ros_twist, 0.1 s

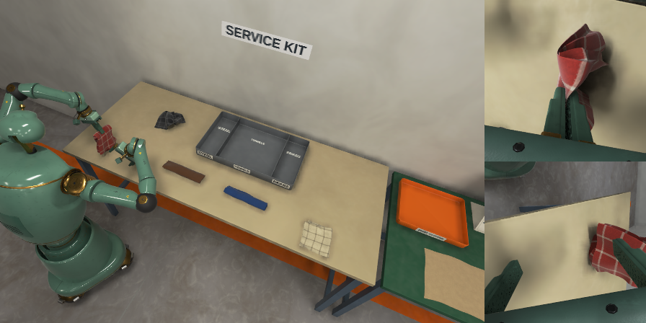R 385 -237 106, 0 67 -74, -7 74 67, 110. L 476 -54 138, 1 -36 -93, 3 93 -36, 3. Base. Camera -287 -1095 1287, 60 17 -78, 35 -93 7

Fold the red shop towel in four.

right_twist: {linear: {x: -0.009, y: 0.005, z: 0.004}, angular: {x: 0.00, y: 0.00, z: 0.00}}
right_gripper: {position: 0.110}
left_twist: {linear: {x: 0.000, y: 0.000, z: 0.000}, angular: {x: 0.00, y: 0.00, z: 0.00}}
left_gripper: {position: 0.000}
cmd_vel: {linear: {x: 0.000, y: 0.000}, angular: {z: 0.00}}
